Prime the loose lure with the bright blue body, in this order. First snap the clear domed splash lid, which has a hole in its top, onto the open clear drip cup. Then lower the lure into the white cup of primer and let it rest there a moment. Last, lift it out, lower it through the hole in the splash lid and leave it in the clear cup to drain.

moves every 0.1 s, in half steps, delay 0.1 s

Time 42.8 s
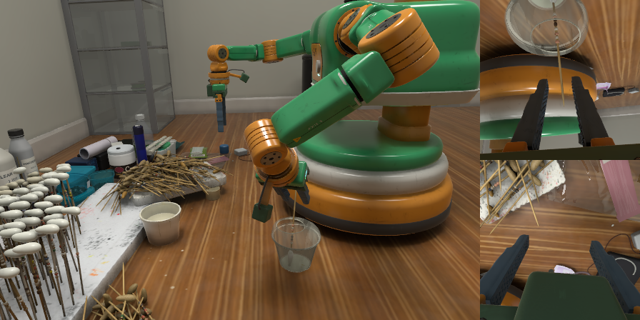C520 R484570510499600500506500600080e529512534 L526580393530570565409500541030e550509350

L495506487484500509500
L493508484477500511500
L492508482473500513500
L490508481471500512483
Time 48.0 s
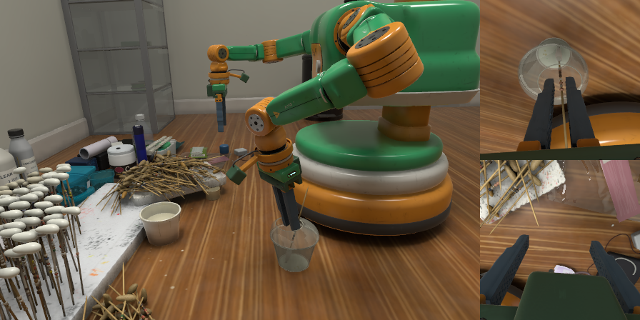C520 R484570510499600500506500600080e529512534 L523591386521597512449500586014e547511351

L489460494
L486448491
L478440487
L467436481
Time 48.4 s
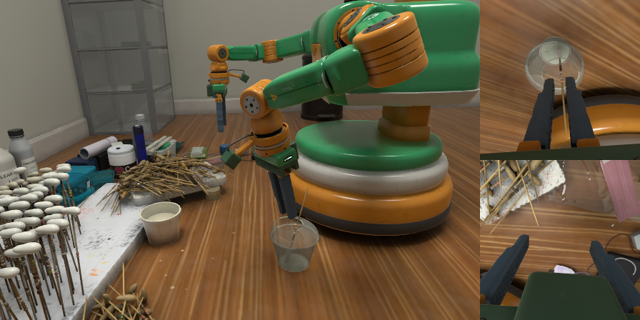C520 R484570510499600500506500600080e529512534 L521582385521597512449500586014e548509350

L462436478500500500540
L467446481500500500540
L476462487500500500540
L489480494500500500534
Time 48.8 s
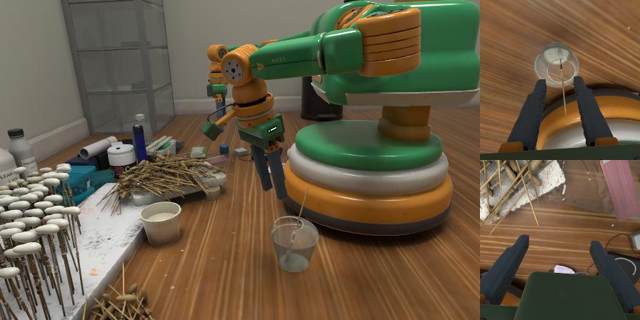C520 R484570510499600500506500600080e529512534 L513568380521597513449500586057e546507350

hold
L500500500
hold
hold
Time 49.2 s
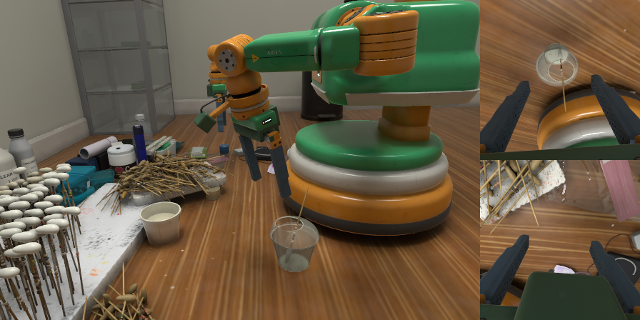C520 R484570510499600500506500600080e529512534 L512567380521597513449500586080e545507351

hold
hold
hold
hold
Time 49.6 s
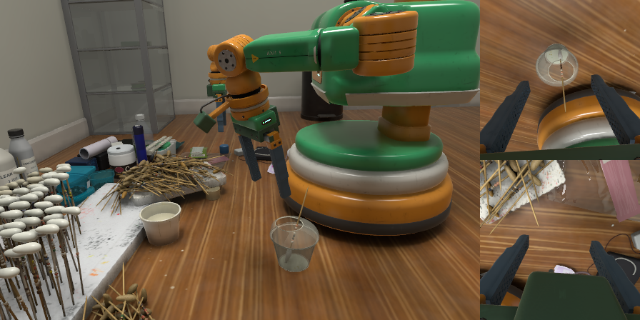C520 R484570510499600500506500600080e529512534 L512567380521597513449500586080e545507351

hold
hold
hold
hold
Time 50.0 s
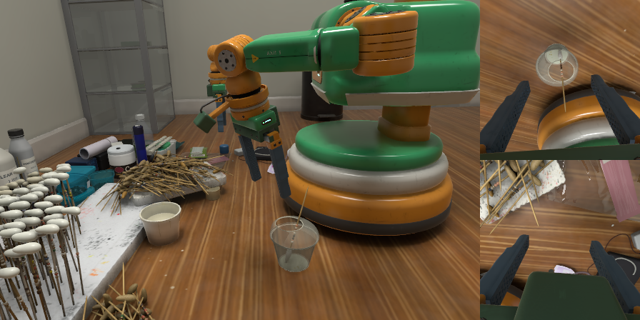C520 R484570510499600500506500600080e529512534 L512567380521597513449500586080e545507351

hold
hold
hold
hold
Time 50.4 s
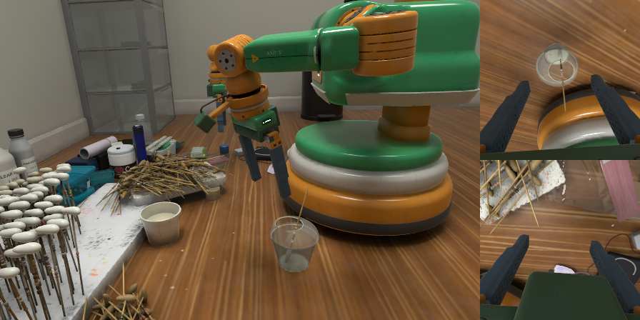C520 R484570510499600500506500600080e529512534 L512567380521597513449500586080e545507351

done
